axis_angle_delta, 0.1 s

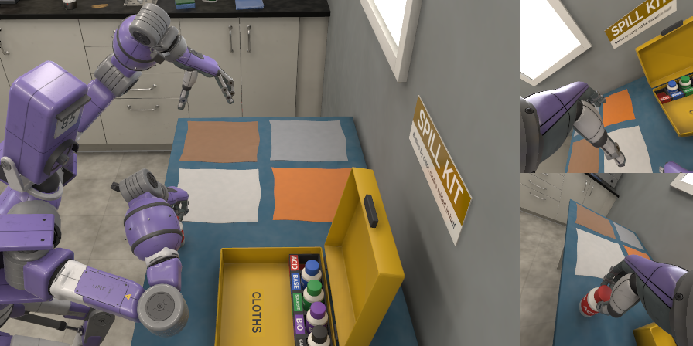R 415 -16 892, 0 0 -100, 73 68 0, 26, tips 15 26 124, 24 68 125, 6 67 125, -10 41 59. L 534 24 1213, 0 0 -100, -100 0 0, 96, tips 15 12 123, 21 -106 124, 4 -106 125, -13 -107 122. Base. Camera 377 -1040 1838, 21 76 -62, 96 -27 0

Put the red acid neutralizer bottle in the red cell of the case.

right position: 0.0 0.0 1.3; gripper: 1.2; thumb: 0.1 1.5 -0.4; index: -0.1 -0.7 -0.2; middle: 0.0 -0.6 -0.2; ring: 0.0 0.1 -0.3
left position: 0.0 0.0 0.0
